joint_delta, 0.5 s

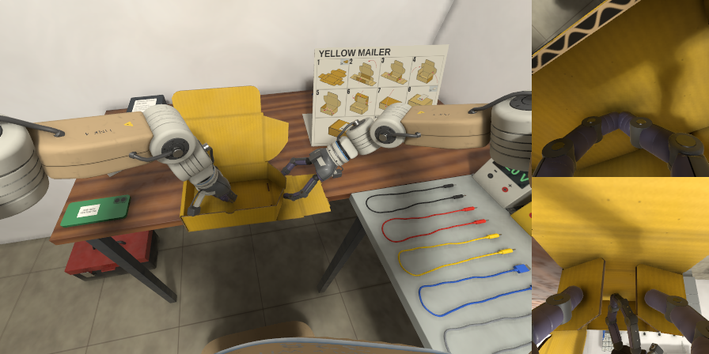R joints 83 35 -115 71 -21 38 -35, 472 -145 905, 2 77 -64, -100 3 0, 56, tips 0 -43 146, 0 30 146. L joints 87 -1 -108 67 -57 -6 37, 483 25 878, 25 -18 -95, 53 85 -2, 0, tips 0 4 144, 0 -5 146. Torso joints 546. Base. Camera 94 -17 1411, 63 -12 -76, -19 -98 0

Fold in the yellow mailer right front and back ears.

R491469523524500443527532t500485500i500525501 L492498494492505500496500t500471480i500543466 B500500500
